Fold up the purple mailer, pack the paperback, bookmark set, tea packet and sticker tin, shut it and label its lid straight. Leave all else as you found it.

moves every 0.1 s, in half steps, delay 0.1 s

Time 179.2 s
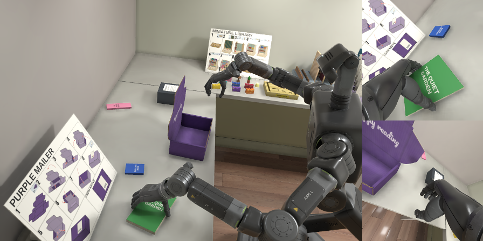C533 R560683594500600500402500522043t515518625i521576625m504576625r487577621l473579609e649665621 L493714432500600500591500458096t515517621i521394624m504395625r487395621l472400605e582673384

L504504498503500508500t499489504i500505502m500503501
Lt499490503i500504501m500502500r500502501
Lt499491503
Lt500491503i500503501m500501500r500501500
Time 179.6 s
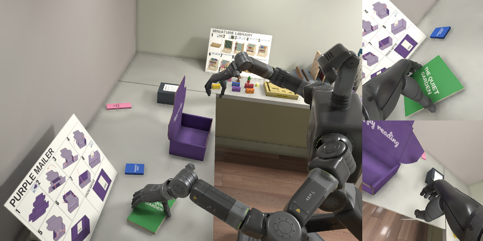C533 R560683594500600500402500522043t515518625i521576625m504576625r487577621l473579609e649665622 L493714432497600501591503458096t514519620i521395624m504396625r487396622l472400605e584673382

Li500501500
Lt501491503
hold
Lt501487504i500503501m500502500r500502500
Lt500480505i499507502m500504500r501503501
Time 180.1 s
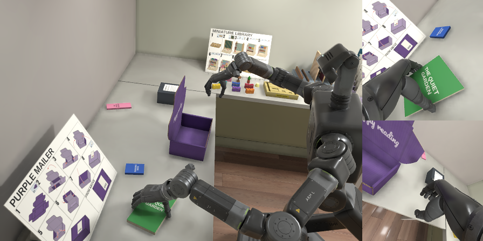C533 R560683594500600500402500522043t515518625i521576625m504576625r487577621l473579609e649665621 L493714432497600501591503458096t515518621i521395624m504396626r488396622l472400605e584673382

Lt500475506i499510503m500506501r501504501
hold
Lr500503501
Lt501475506
L503504500
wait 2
L500506500500500500500
L500506500500500497500
L502504501
